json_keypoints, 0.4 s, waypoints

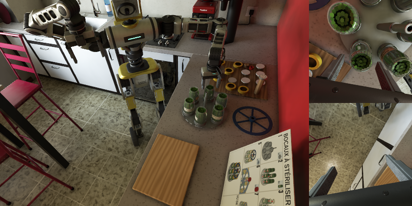R 330 -240 1298, 0 0 -100, 0 100 0, 110. L 421 335 1002, 0 0 -100, -26 -97 0, 70. Base. Camera 1106 -112 1725, -68 12 -73, 27 96 -10
{"right": {"points": [330.3, -239.9, 1417.6, 330.2, -304.8, 1297.5, 330.2, -174.8, 1297.6]}, "left": {"points": [421.0, 335.8, 1122.5, 409.2, 291.7, 1002.7, 432.5, 378.7, 1002.3]}, "base": [0.0, 0.0, 0.000]}

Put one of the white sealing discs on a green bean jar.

{"right": {"points": [330.1, -239.8, 1417.8, 330.1, -304.7, 1297.7, 330.1, -174.7, 1297.8]}, "left": {"points": [400.6, 397.2, 1148.9, 388.7, 354.0, 1029.2, 411.5, 439.2, 1028.7]}}
